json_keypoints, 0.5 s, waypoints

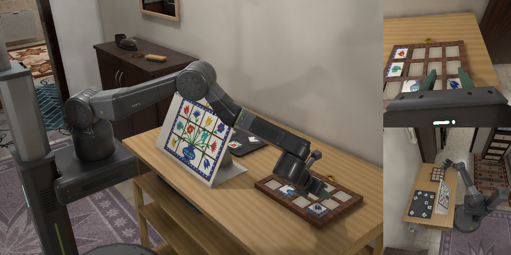R 583 -602 77, 72 1 -70, 2 -100 1, 54. Base. Camera -316 -1230 854, 49 75 -45, 82 -57 -6
{"arm": {"points": [497.0, -603.2, 160.9, 582.1, -564.9, 76.9, 583.9, -638.7, 77.5]}, "base": [0.0, 0.0, 0.000]}

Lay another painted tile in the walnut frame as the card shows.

{"arm": {"points": [636.6, -482.1, 177.8, 711.7, -426.4, 92.7, 728.1, -504.5, 93.5]}}
